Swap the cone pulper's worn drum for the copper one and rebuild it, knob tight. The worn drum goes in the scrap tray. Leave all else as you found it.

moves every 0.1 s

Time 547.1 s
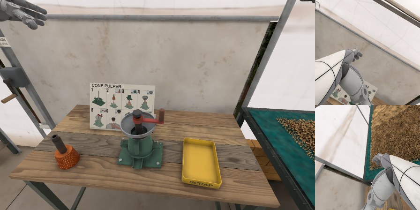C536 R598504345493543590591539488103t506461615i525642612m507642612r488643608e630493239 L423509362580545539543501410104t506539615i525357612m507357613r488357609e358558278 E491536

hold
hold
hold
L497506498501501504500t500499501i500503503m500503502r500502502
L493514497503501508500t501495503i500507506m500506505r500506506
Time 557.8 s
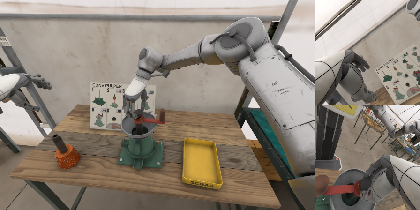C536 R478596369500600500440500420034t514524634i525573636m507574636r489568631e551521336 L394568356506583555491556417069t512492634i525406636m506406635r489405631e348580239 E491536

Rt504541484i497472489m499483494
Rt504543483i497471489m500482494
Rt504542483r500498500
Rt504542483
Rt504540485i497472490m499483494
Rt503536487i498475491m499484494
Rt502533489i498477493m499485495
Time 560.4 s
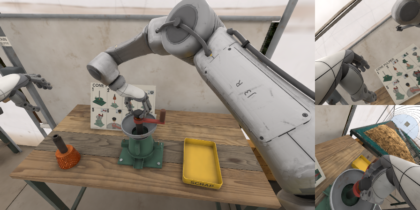C536 R478596370500600500600500507032t514523634i525572636m506573636r489564631e518512325 L394568356506583555491556417069t512492634i525406636m506406635r489405631e348581239 E491536

R500500497500446500500t501534489i498477492m500486495
R500500497500446500500t502534489
R500500497500446500500t502534489
R500500497500446500500t502534489e531477496
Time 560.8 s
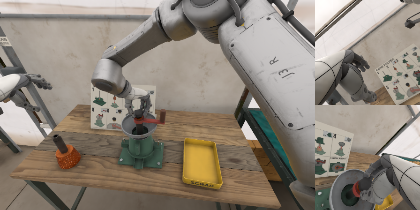C536 R478596370501600501567499574032t514524634i527572636m507573636r489564631e526499322 L394568356506583555491556417069t512492634i525406636m506406635r489405631e348581239 E491536

R501500497499445500500t502534489
R501500496499446500500t502534489
R501500496499446501500t502534489e548496506
R502500496499446501500t502534489e551503508
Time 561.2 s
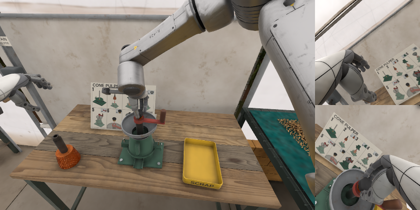C536 R478595370501600500497500600032t514524634i527572636m507573636r489564631e544493322 L394568356506583555491556417069t512492634i525406636m506406635r489405631e348580239 E491536

R502500496499446501500t502534489
R502500495499450501500t502533489
R502500495499454501500t502533489
R503500496500465501500t500517496i497488497m500492498
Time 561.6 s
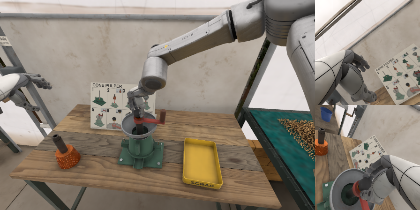C536 R477595369501600500440501580032t514524634i527572636m507573636r489564631e565501327 L394568356506583555491556417069t512492634i525406636m506406635r489405631e348580239 E491536

R503500497500481501500t500499500i500499500m500499500
Ri501500500m500501500r500501500
Rt500499500i500500499
Rt500499500r500502500
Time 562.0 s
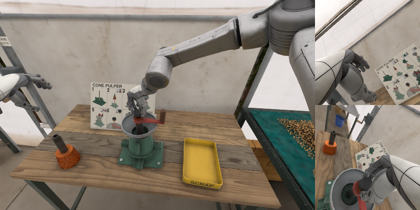C536 R478595369500600501427500569036t514523634i527575636m507576637r489565631e571506329 L394568356506583555491556417069t512492634i525406636m506406635r489405631e348580239 E491536

Ri499500500m500500499r500502500
Rt499496500i500503500m500504499r500506500
Rt499494500i499509499m500508499r500512500
Rt499493500i499512499m499511499r500515500
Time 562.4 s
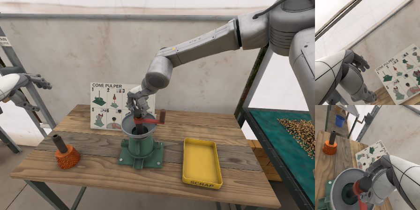C536 R478595369500600500427500569047t513518634i526581635m507582635r489575631e571506329 L394568356506583555491556417069t512492634i525406636m506406635r489405631e348580239 E491536

Rt499496500i498508500m499506500r500513500
Rt500499500i499502500m500502500r500508500
R501499498500505500500t500501500m500499500r500504500
R501500498500520500500e473477492
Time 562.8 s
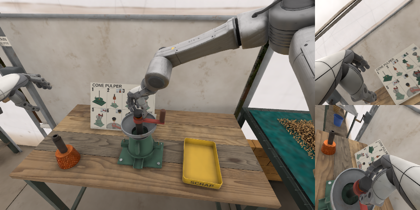C536 R478596369500600500431500573053t513516634i525586635m507586635r489585631e570506329 L394568356506583555491556417069t512492634i525406636m506406635r489405631e348580239 E491536

R501499498500534500500m500499500
R500498498500544500500
R500498498501551500500e441478486
R501498500501555499500
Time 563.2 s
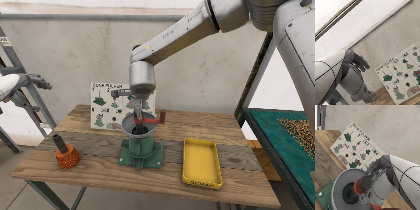C536 R478596369499600499489500599053t513516634i525586635m507585635r489585631e551494323 L394568356506583555491556417069t512492634i525406636m506406635r489405631e348580239 E491536

R502499500501557499500e440499491
R502500499500557499500
R502499498500557499500
R502499498500557499500
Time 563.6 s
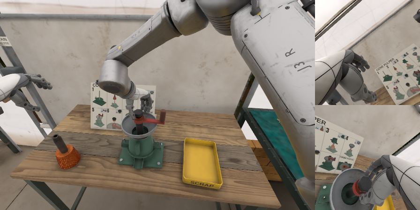C536 R478595369499600500565501576053t513516634i525586635m507585635r489586631e531495321 L394568357506583555491556417069t512492634i525406636m506406635r489405631e348580240 E491536

R501499498500557499500e461530504
R501500498500557499500
R501500498500557500500
R501500498500557500500e487549518
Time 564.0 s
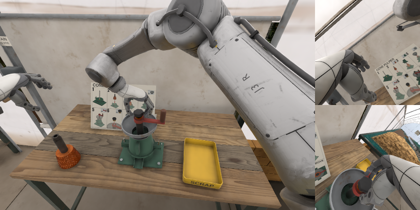C536 R478595369500600501600500505053t513516634i525586635m507585635r489586631e519508323 L395568356506583555491556417069t512492634i525406636m506406635r489405631e349580240 E491536

R502500499499557500500
R503500499499557500500
R502500498499556500500
R501500497500556501500
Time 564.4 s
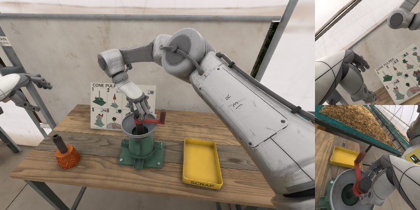C536 R478595369501600500572500431053t513516634i525586635m507585635r489586631e518525330 L395568356506583555491556417069t512492634i525406636m506406635r489405631e348580239 E491536

R502500498500557501500
R503499498500557501500
R504500498499557501500e538504513
R503499498499557501500
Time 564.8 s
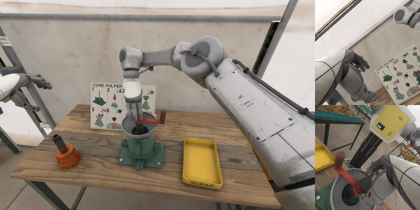C536 R478596369501600501510501401053t513516634i525586635m507585635r489586631e531530335 L395568356506583555491556417069t512492634i525406636m506406635r489405631e348580239 E491536

R502498498500558501500
R502498498500558502500
R502498498500558502500e558478498
R502498499500557502500
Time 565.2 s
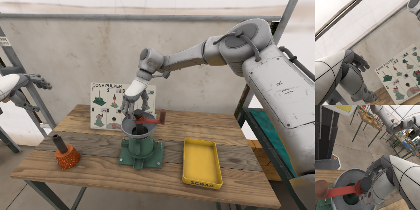C536 R478596369502600501434502425053t513516634i525586635m507585635r489586631e554522336 L394568356506583555491556417069t512492634i525406636m506406635r489405631e348580239 E491536

R501497498500557502500
R501498498500545503500t501503500i500497500m500497500r500497500
R502498498500522502500t501507500i500493500m500493500r500493500
Rt502510500i500490500m500490500r500490500
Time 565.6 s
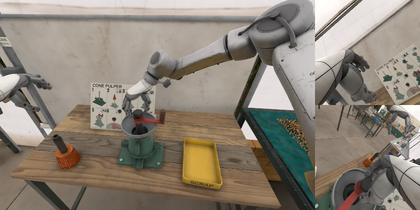C536 R478596369501600500403501475043t514521634i525581635m507580635r489581631e567513333 L394568356506583556491556418069t512492634i525406636m506406635r489405631e348581239 E491536

R501499500t502510500i500489500m500490500r500490500
R501499500500498501500t500508499i499496499m500498499r500496500
R502499499500496501500t501522494i498491497m500495497
R502499499501485500500t504537486i498483494m499491496
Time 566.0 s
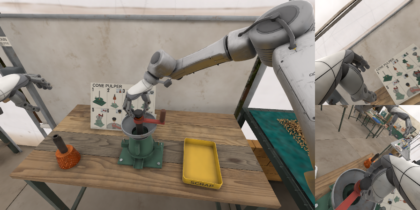C536 R478596369500600500404500471034t515527634i524576635m507578635r489575631e568514333 L394568356506583555491556417069t512492634i525406636m506406635r489405631e348581239 E491536

R501499499501465500500t502530490i499485496m500491497e472520510
R500499499500450500500t502527491i499483496m500487497r500499500
R499499499499444500500t502531489i498481495m500486496r500497500
R499499498500443499500t503535486i497479494m500485496
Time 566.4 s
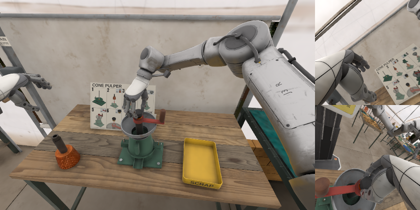C536 R478595369499600500445500416032t515528634i525575635m506578635r489573631e554523337 L394568356506583555491556417069t512492634i525406636m506406635r489405631e348580239 E491536

R500499497500443499500t504539484i497477493m500485495
R500499497500443499500t504538484i498478493
R500499496500444499500t503537485i498480493e440516490
R500499495500443499500t503534487i498482494m500487496
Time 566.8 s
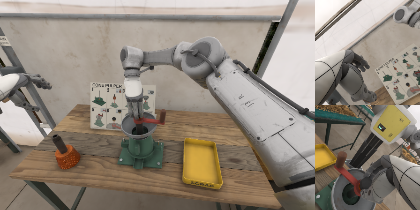C536 R478595369499600500522500402032t515527634i525574635m507577635r489572631e531531335 L394568356506583555491556417069t512492634i525406636m506406635r489405631e348580238 E491536

R500499495500443499500t502531488i498484495m500488496
R500499495500443499500t502530490i498486496m500490497
R501499494501443499500t502528491i498487497
R501499494501443499500t502528491
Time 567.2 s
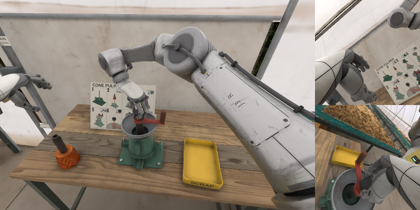C536 R478595369499600500580501440033t515526634i525574635m507576635r489572631e520525330 L394568356506583555491556417069t512492634i525406636m506406635r489405631e348580238 E491536

R502499494500443499500t501528492i498488497m500491498e493465485
R502499494500443499500t501527492
R503499494500443499500t501528491
R503499494500443499500t501528491
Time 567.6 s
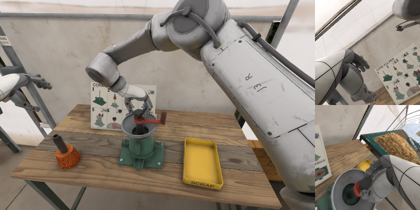C536 R478595369500600500597500526033t515526634i526574635m507576636r489572631e522509324 L395568356506583555491556417069t512492634i525406636m506406635r489405631e349580239 E491536

R504499495500443499500t502529491i498487496m499491497
R504499495500443500500t503530490i498485495e528474495
R505499495499444500500t503531489i498484495m499490496e534478497
R505499496499443500500t503531489
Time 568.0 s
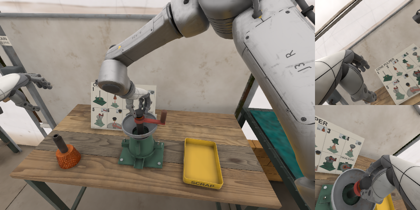C536 R478595369500600500548500588032t515527633i526575635m506577635r489572631e533497322 L395568356506583555491556418069t512492634i525406636m506406635r489405631e349580239 E491536

R506499497500443500500t503532489i497483495m500488496
R506499497500443500500t503533488i497481494
R506499498500444500500t503533488e555508509
R506499498500446500500t503532488e554516511
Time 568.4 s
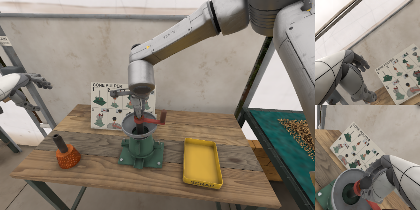C536 R478595369501600500479500598032t515528633i526575635m507578635r489572631e554496325 L395568356506583556491556418069t512492634i525406636m506406635r489405631e349580240 E491536

R505499498500451501500t503531489i497482494
R505499499499457501500t502524492i497485496m499489497
R504499500500472501500t500509498i499494499m500496499
R504499500500487501500t500499500i501500500m501500500
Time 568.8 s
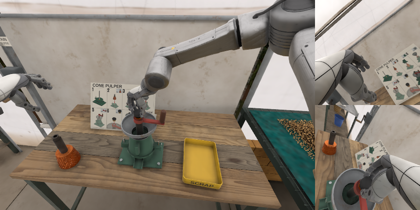C536 R478595368500600500427500569034t515527634i526576635m507579636r489572631e571506329 L394568356506583555491556417069t512492634i525406636m506406635r489405631e348581239 E491536

Rm501500500r500501500
Rt500499500i499500500m500501500r500502500
Rt500499500i499500500
Rt500498500i499502500m500502500r500503500
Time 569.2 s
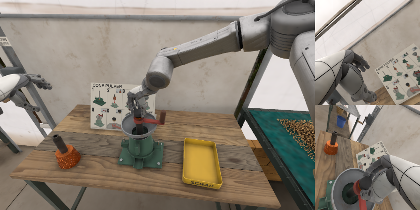C536 R478595369500600500426500568037t515526634i527578636m507580636r489574631e573508330 L394568356506583555491556417069t512492634i525406636m506406635r489405631e348581239 E491536

Rt499492500i499506500m500505500r500508500
Rt498491500i499509499m500507499r500512500
Rm499504499r500509500
Ri499502500m499501500
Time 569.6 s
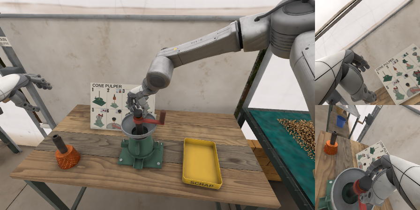C536 R478595369500600500426500568053t513517634i526587635m507587635r489584631e573508330 L394568356506583555491556417069t512492634i525406636m506406635r489405631e348581239 E491536

R500499498500512500500m500499500
R501500498500529500500
R500498498500542500500i500499500m500499500
R500498498501550500500i500499500e442473486
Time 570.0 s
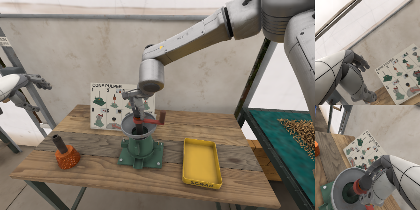C536 R478596369499600499462501592053t513516634i525586635m507585635r489585631e562499326 L394568356506583555491556417069t512492634i525406636m506406635r489405631e348580239 E491536

R500498500501555499500
R501498500501557499500
R502499500501557499500e443503494
R502500499501557499500
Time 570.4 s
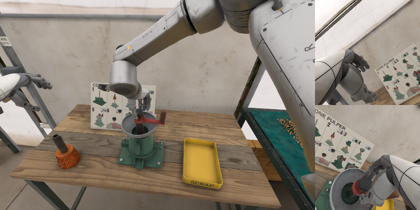C536 R478595369499600500540500592052t513516634i525585635m506585635r489585631e539495322 L394568357506583555491556417069t512492634i525406636m506406635r489405631e348580240 E491536

R501499499500557499500
R501499498500557499500
R501499498500557499500
R501500498500557500500e470536507
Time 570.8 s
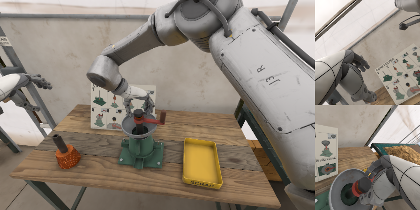C536 R478595369500600500590500543052t513516634i525585635m506585635r489585631e524504323 L394568356506583555491556417069t512492634i525406636m506406635r489405631e348580240 E491536

R501500499500557500500
R501500499500556500500
R502500498500557500500
R502500498500557500500
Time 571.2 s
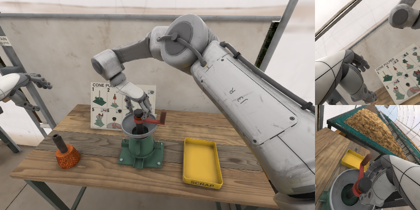C536 R478595369500600501593500464052t513516634i525585635m506585635r489585631e518519328 L395568356506583555491556417069t512492634i525406636m506406635r489405631e349580240 E491536

R502500499499557501500
R502500499499557501500
R503500499500557501500e524521514
R503500498500556501500
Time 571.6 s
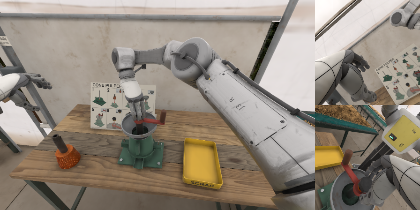C536 R478595369501600501529501404052t513516634i525585635m506585635r489585631e524531333 L395568356506583555491556417069t512492634i525406636m506406635r489405631e348580239 E491536

R503499498500557501500
R503499498499557501500e551489508
R502498498499557501500
R501498499500558502500
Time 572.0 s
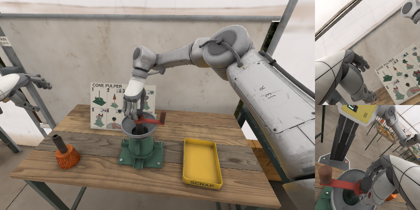C536 R478596369502600500450501413052t513516634i525585635m506585635r489585631e544525337 L394568356506583555491556417069t512492634i525406636m506406635r489405631e348580239 E491536

R501498499500558502500
R502497498500557502500e549473490
R502497498500552502500t500502500i500498500m500498500r500498500
R501498498501532502500t501505500i500495500m500494500r500494500
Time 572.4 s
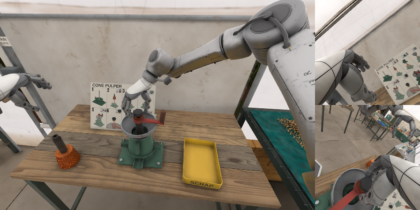C536 R478595369501600500406501465052t513517634i525585635m506585635r489585631e564513333 L394568356506583555491556417069t512492634i525406636m506406635r489405631e348580239 E491536

Rt501508501i500491500m500491500r500491500
R501499500t502510501i500490500m500490500r500490500
R502499500500498500500t501509500i500495500m500495500r500495500
R502499499500497500500t500500499i500499500m500499500r500495500
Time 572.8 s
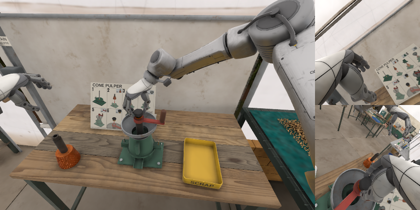C536 R478595369501600500404501473036t514525635i525577636m506577636r489574631e567512332 L394568356506583555491556417069t512492634i525406636m506406635r489405631e348580239 E491536

R502499499500491500500t501516496i499490498m500494498
R502500499500473500500t503532489i498481494m500489496
R502500499500455500500t505542483i498475492m500485495
R501500499500446500500t504540483m500485494
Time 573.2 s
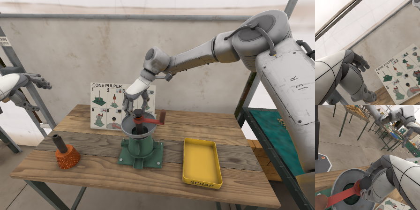C536 R478595369500600500425500434032t515528633i526575635m506577636r489572631e560518335 L394568356506583555491556417069t512492634i525406636m506406635r489405631e348580239 E491536

R500499499500444500500t504541483i497474491m500483494r500498500
R501499498500443499500t504539484i496475492e436530503
R501499497500443499500t503536486i496477493m499484495
R501500497500444499500t503532489i497480494m500486495
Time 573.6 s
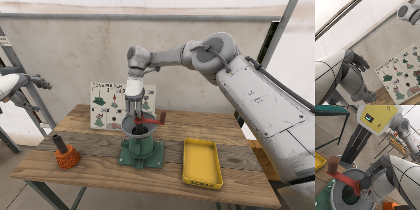C536 R478595369499600500486500401032t515527634i525575635m506577636r489570631e538529337 L394568356506583555491556417069t512492634i525406636m506406635r489405631e348580239 E491536

R501500497500444499500t502528491i498483495m500488496
R501500496501444499500t502524493i498485496m500489497
R501500496501444499500t501522494i498487497m500490497e462489484
R502499496501443499500t501520494i498488497m500491497e473479485
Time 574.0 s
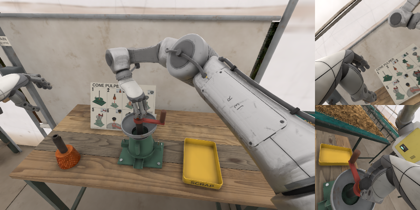C536 R478595369499600500561501421033t514526634i525574635m506576636r489570631e521528332 L394568356506583555491556417069t512492634i525406636m506406635r489405631e348580239 E491536

R502499496501443498500t501521494e482473485
R502500497501443499500t502525493i499488496e490468486
R502499497500444499500t502531491i498485496m500490497
R502499496500444499500t503535488i498482494m500489496
